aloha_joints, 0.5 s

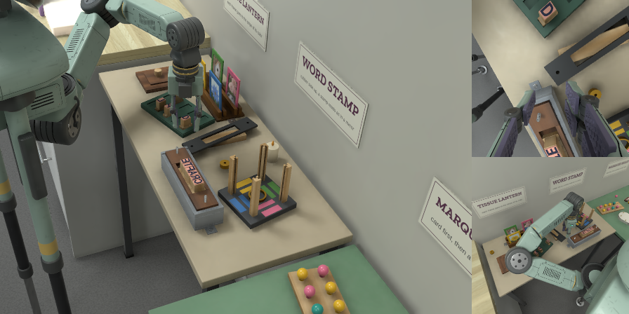R joints -40 115 62 124 54 97 -144, 505 -174 120, 0 0 -100, 79 -62 0, 40. Torso joints 579. Base. Camera -216 -1160 990, 53 57 -63, 76 -64 5
[-0.702, 2.003, 1.082, 2.166, 0.941, 1.687, -2.517, 0.34, 0.579, 0.000, 0.000, 0.000]

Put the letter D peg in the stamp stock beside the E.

[-0.894, 2.025, 1.150, 2.163, 0.965, 1.628, -2.949, 0.34, 0.580, 0.000, 0.000, 0.000]
